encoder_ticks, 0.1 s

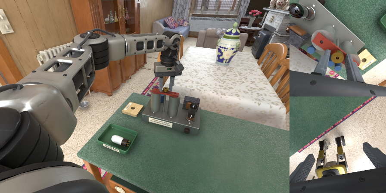R joints 154 32 -120 90 -39 101 -131, 370 -162 1257, 0 0 -100, 0 -100 0, 110. L joints 97 48 -100 62 -83 87 65, 549 379 969, 0 0 -100, -78 62 0, 34. Torso joints 411. Base. Head 45 35. Camera 102 63 1301, 57 58 -57, 71 -70 0
3795,2408,687,3069,1602,3198,555,110,3152,2590,905,2754,1101,3043,2792,34,411,0,0,2048,2565,2447

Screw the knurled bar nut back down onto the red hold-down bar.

3795,2408,687,3069,1602,3197,555,110,3153,2590,904,2755,1101,3042,3123,34,411,0,0,2048,2565,2447
